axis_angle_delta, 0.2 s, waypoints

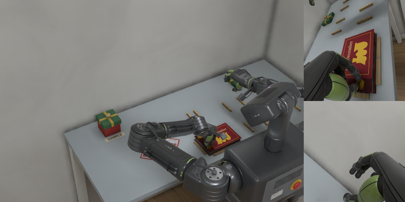R 571 -287 992, 56 -8 -82, 82 12 55, 40, tips 14 19 125, 24 75 125, 6 75 126, -10 40 66, -21 40 59. L 416 -64 846, 1 -1 -100, -51 86 -2, 0, tips 8 -42 122, 23 -55 123, 7 -45 69, -10 -41 62, -21 -41 56. Base. Camera -649 836 2250, 66 -38 -64, -50 -87 0

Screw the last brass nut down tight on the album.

right position: 0.0 0.0 0.0; rotation: -0.97 -0.08 0.21 0.1; gripper: 4.0; thumb: 0.0 0.0 0.0; index: 0.0 0.0 0.1; middle: 0.1 0.0 0.0; ring: 0.0 0.0 0.0; little: 0.0 0.0 0.0
left position: -0.2 0.1 -0.4; rotation: 0.47 0.87 -0.18 0.3; thumb: 0.2 -0.8 -0.1; index: -0.1 0.8 -0.3; middle: 0.0 0.0 -0.1; ring: 0.0 0.0 -0.1; little: 0.0 0.0 0.0
base: 0.0 0.0 0.0
